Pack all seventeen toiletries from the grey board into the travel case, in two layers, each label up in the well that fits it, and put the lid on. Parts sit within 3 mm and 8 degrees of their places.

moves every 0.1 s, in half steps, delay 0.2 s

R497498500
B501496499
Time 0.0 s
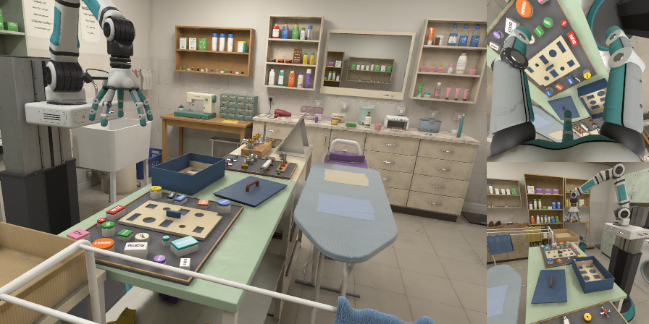C516 R411548506500600500524500597158t500410647i585472647m553573647r447573647l415472647e347439569

B503485497
B506470494
B508457491
B510447488
B510443487
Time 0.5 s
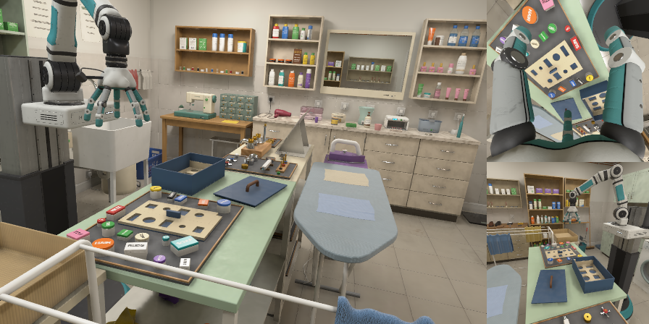C516 R410547497500600500525500597158t500410647i585472647m553573647r447573647l415472647e346439563

B510443487
R499498506 B510447488
B509455490
B506468493
B503482496
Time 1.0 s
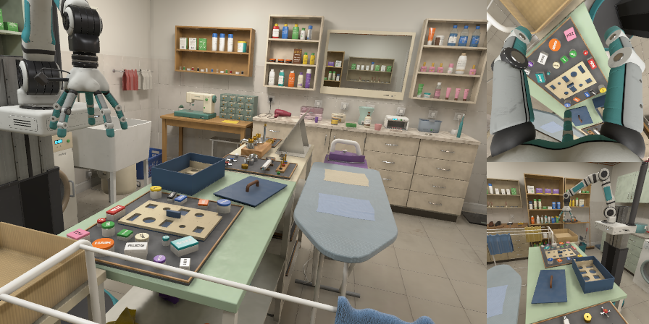C516 R403548461500600500529500596158t500410647i585472647m553573647r447573647l415472647e343439532

hold
hold
hold
hold
hold
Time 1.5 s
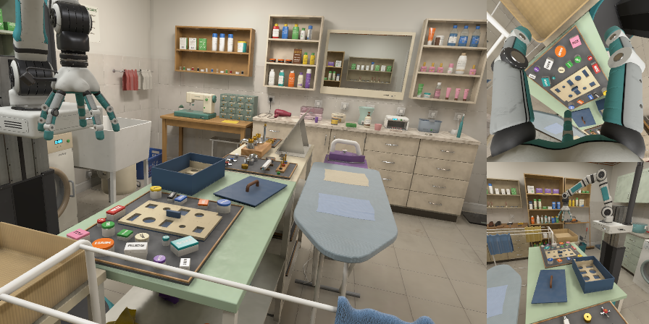C516 R402548455500600500530500595158t500410647i585472647m553573647r447573647l415472647e342439522

hold
hold
hold
hold
Ri505499498l495499498
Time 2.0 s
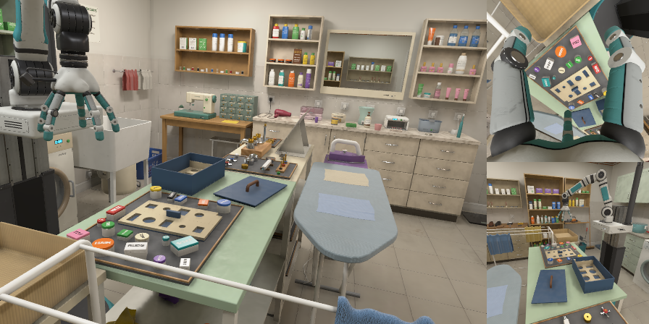C516 R402548454500600500530500595158t500410647i585472647m553573647r447573647l415472647e342439522

Ri513496493l487496493
Ri519494489l481494489
Ri518494489l482494489
Ri513496491l487496491
Ri510497492l490497492
hold
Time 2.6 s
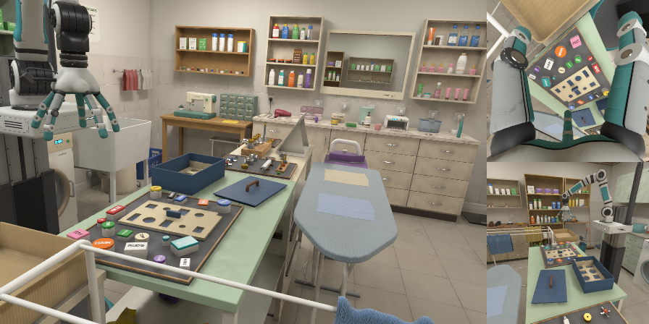C516 R402548454500600500530500595158t500410647i603467637m553573647r447573647l397467637e342439522

Ri504499496l496499496
R502498499t500502500i502499498m499499500r501499500l498499498
R518498494t500505500m497496500r503496500
R539498489t500508500m495493500r505493500
R560502483500498500500t500510500m494492500r506492500
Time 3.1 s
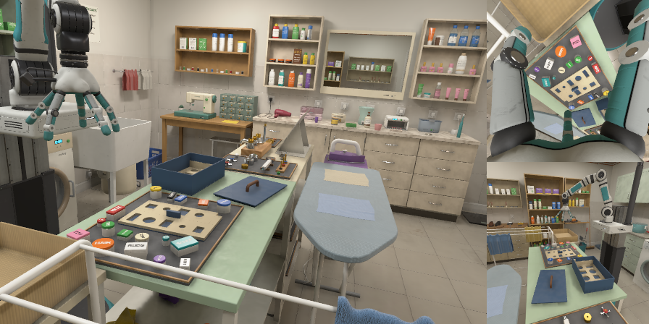C516 R402548454500600500530500595158t500411647i612464630m553572647r447572647l388464630e342439522

R570506480t500510500m494492500r506492500
R572512479t500508500m494492500r506492500
R572518479499498498500t500506500m494491500r506491500
R570524480t500505500m494491500r506491500
R566528481499498498500t500506500m494491500r506491500
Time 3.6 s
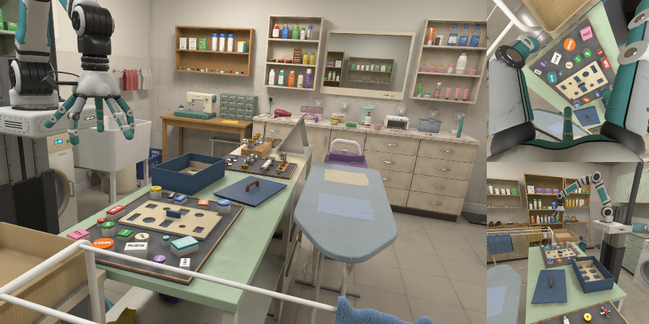C516 R418549450499600500529500596134t500425647i613463629m544561647r456561647l387463629e352444514

R562536483t500507500m493491500r506491500
R560542483t500507500m493491500r507491500
R555548484500498497500t500508500m493491500r507491500
R552552486t500508500m493491500r507491500
R546558488499498498500t500508500m493491500r507491500
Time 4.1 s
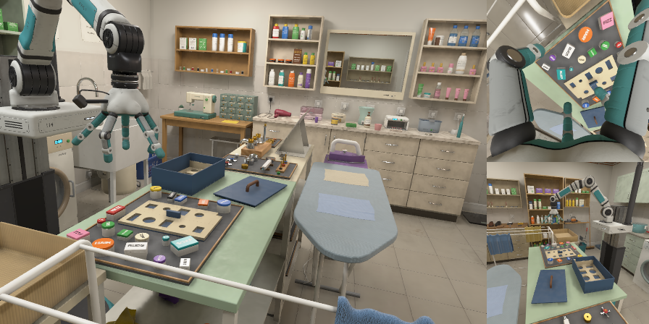C516 R436558444499600500528500596106t500435647i613463629m534547647r465547647l387463629e366454505

R540564487t500508500m493490500r507490500
R534568489499498498500t500509500m493490500r507490500
R530570493t500510500m493490500r507490500
R524570495499498498500t500511500m493490500r507490500
R521572494t500511500
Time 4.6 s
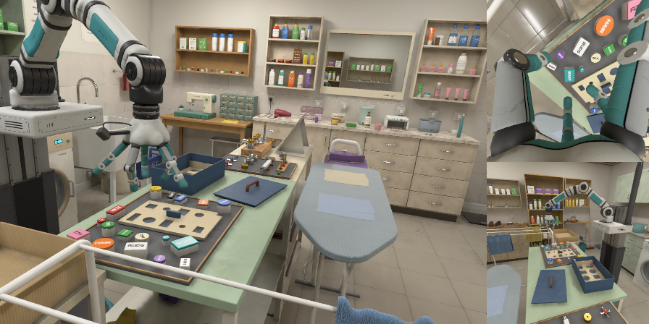C516 R449575440500600500526500597075t500447647i613463629m524534647r475534647l387463629e378467498

R516574495t500511499m496495499r504495499
R512576496500498500500t500511499m497496499r503496499
R508576497t500511500
R506576498499498498500t500503499m498497499r502497499
R503574500t500511495i498501502m493490495r508490495l502501502
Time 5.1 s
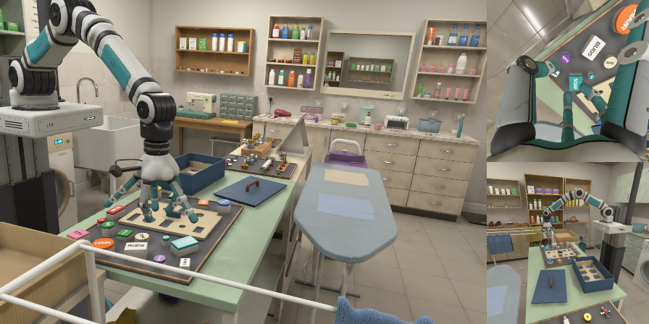C516 R454595439499600500525500597047t500464646i613463629m517523647r483523647l387463629e385481493

R503570500t500502500i500500499m500500501r500500501l500500499
R500562500t500501500i500500499m500499500r500499500l500500499
R498550501t500508497i498501502m496495497r504495497l502501502
R498526501499498498500t500499501i502499499m502503501r498503501l498499499
Rt500500501i501500500m500501500r500501500l499500500
